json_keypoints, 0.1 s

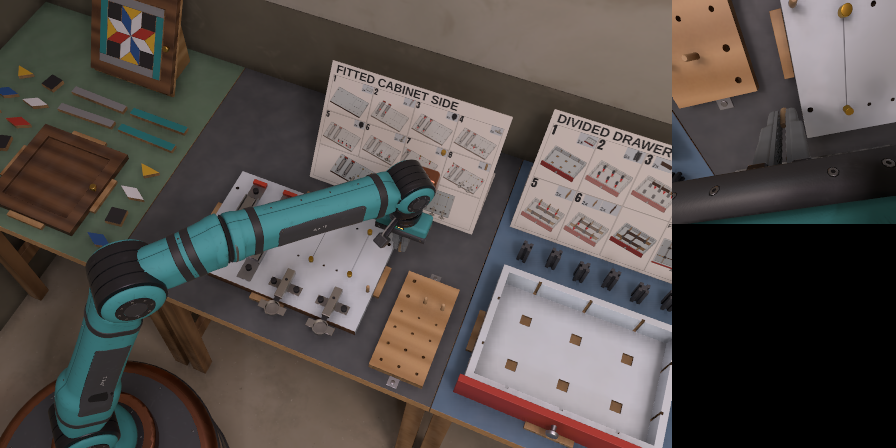R 522 -650 84, 0 0 -100, 20 98 0, 6. Camera -249 -678 1425, 51 11 -85, 21 -98 -1
{"arm": {"points": [522.9, -649.3, 203.8, 519.8, -662.7, 83.9, 525.2, -636.9, 83.8]}}

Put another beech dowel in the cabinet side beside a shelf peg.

{"arm": {"points": [551.5, -624.1, 184.1, 549.6, -634.1, 64.1, 553.7, -614.2, 64.1]}}
